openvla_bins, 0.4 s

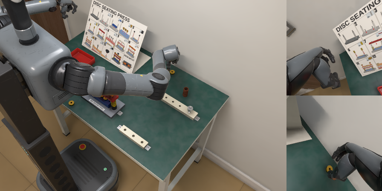R 154 -175 1592, -1 61 79, 31 -75 58, 42, tips 17 17 124, 26 76 124, 6 77 124, -13 40 67. L -439 -481 1666, 1 62 79, -48 69 -54, 19, tips 17 -22 108, 26 -70 109, 6 -44 75, -13 -40 67. Base. Camera 1222, 0 -62 -79

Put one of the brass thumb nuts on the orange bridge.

138 138 145 128 125 126 113 128 128 128 128 128 128 128 128 128 128 128 128 128 128 128 128 128 128 50 128 128 128 128 128 128 128 128 128 128 128 128 128 128 128
